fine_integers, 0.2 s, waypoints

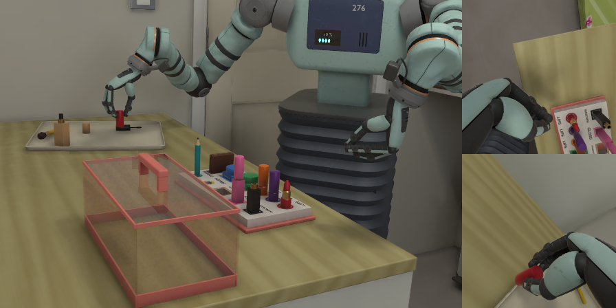R 352 -506 905, 0 -1 -100, 68 -73 0, 14, tips 13 26 104, 20 52 105, 5 53 105. L 621 115 957, -9 -88 -47, -4 -47 88, 0, tips 10 -34 103, 18 -39 104, 3 -42 105. Base. Camera 1553 234 1195, -91 -33 -27, -35 94 4
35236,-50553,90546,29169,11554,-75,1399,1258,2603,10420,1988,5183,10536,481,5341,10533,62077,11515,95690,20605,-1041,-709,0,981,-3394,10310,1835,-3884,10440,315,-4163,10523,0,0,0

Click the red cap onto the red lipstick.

37751,-45698,91167,28722,12847,-19,32,1319,3236,10248,1936,4850,10434,474,5035,10424,62064,11539,95694,20587,-1032,-724,0,1094,-3594,10253,1894,-4052,10421,339,-4082,10441,18,-2,-1
